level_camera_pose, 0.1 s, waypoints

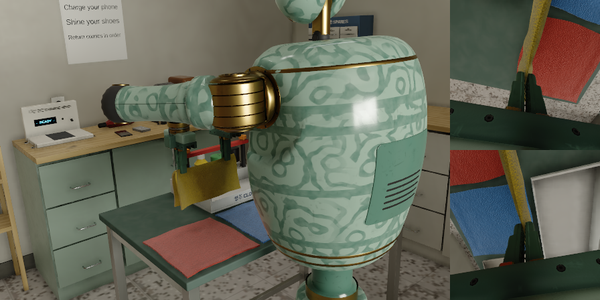R -17 410 1356, 0 100 -1, -63 1 78, 4. L -152 410 1247, 0 100 0, 62 1 -78, 4. Base. Camera 610, -1 27 96, 100 5 0
R496602589500600499437501578004 L462603562500600500562501422004 B500500500

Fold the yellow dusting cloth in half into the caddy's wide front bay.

R496603590500600499438500578003 L462603562499600501562501421003 B509471494
